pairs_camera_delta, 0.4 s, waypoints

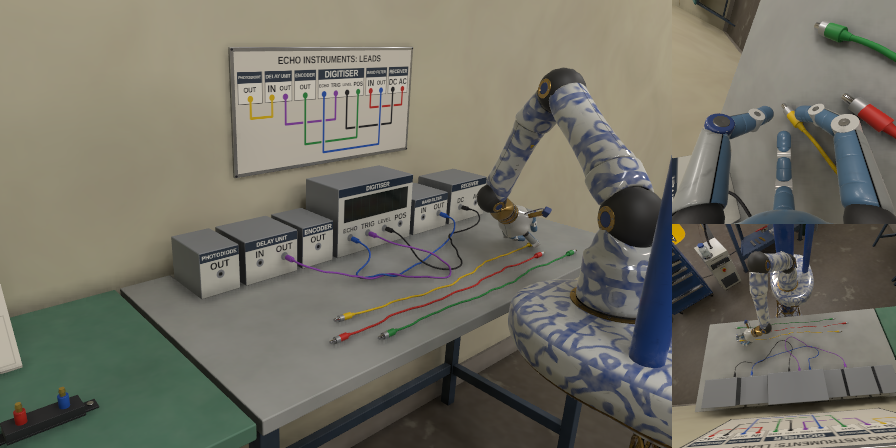R 549 33 1600, 62 39 68, -46 88 -9, 29, tips 0 -22 146, 20 12 146, -20 11 146. Base. Camera 1435, 2 -95 -33

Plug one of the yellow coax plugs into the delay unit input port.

position x=+4 y=+6 z=+6 rotation rx=+0.0 ry=-0.1 rz=+0.0 grip=-1 thumb thumb_x=+0 thumb_y=+0 thumb_z=+0 index index_x=+0 index_y=+0 index_z=+0 middle middle_x=+1 middle_y=+0 middle_z=-1 | base forward=+0 left=+0 turn_left=+0.0
